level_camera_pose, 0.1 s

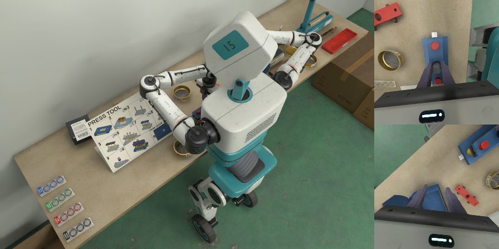R 308 1195 1191, 0 100 0, -100 0 9, 60. L 112 1246 1007, 0 100 0, 68 0 -73, 26. Base. Camera 2172, 0 82 58, 100 0 0
R577799548500600500400500509060 L528812502500600500568500427026 B500500500

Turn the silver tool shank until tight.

L528812502500600500568500427041
